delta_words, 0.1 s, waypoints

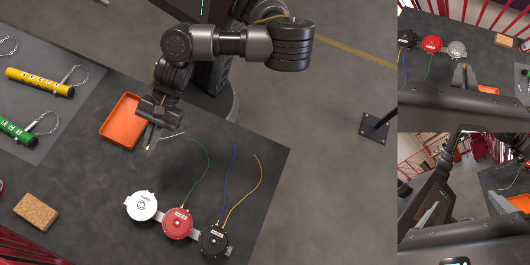R -184 675 755, 88 36 -29, -37 17 -91, 110. L -69 812 337, -28 75 -60, -91 0 42, 7. Base. Camera 1017, 7 90 42, 100 -8 0

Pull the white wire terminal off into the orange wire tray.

R near 1 L left 33 up 69 away 7 tipaway 0 close 7 B499500500
